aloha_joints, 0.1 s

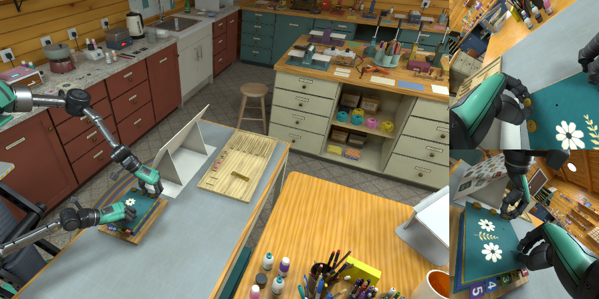R joints 28 14 -49 85 23 -31 5, 519 77 81, 32 28 -91, 66 62 42, 3, tips 15 38 124, 23 56 126, 6 56 126, -10 40 66, -21 39 60. L joints 59 49 -80 89 38 -49 54, 557 219 78, 1 2 -100, -100 2 -1, 16, tips 21 -30 124, 24 -64 125, 6 -59 125, -10 -42 56, -22 -42 51. Torso joints 352. Base. Camera 988 -568 977, -12 78 -61, 99 17 1
[1.035, 0.860, -1.400, 1.545, 0.667, -0.847, 0.946, 0.17, 0.021, -0.030, 0.124, 0.024, -0.064, 0.125, 0.006, -0.059, 0.125, -0.010, -0.042, 0.056, -0.022, -0.042, 0.051, 0.485, 0.240, -0.861, 1.478, 0.395, -0.541, 0.088, 0.03, 0.015, 0.038, 0.124, 0.023, 0.056, 0.126, 0.006, 0.056, 0.126, -0.010, 0.040, 0.066, -0.021, 0.039, 0.060, 0.352, 0.000, 0.000, 0.000]

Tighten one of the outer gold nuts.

[0.993, 0.755, -1.335, 1.530, 0.493, -1.160, 1.365, 0.21, 0.022, -0.028, 0.124, 0.024, -0.066, 0.125, 0.006, -0.062, 0.125, -0.010, -0.042, 0.057, -0.022, -0.041, 0.051, 0.485, 0.239, -0.866, 1.460, 0.398, -0.532, 0.083, 0.17, 0.015, 0.025, 0.127, 0.023, 0.055, 0.125, 0.006, 0.055, 0.126, -0.010, 0.041, 0.066, -0.021, 0.039, 0.060, 0.352, 0.000, 0.000, 0.000]
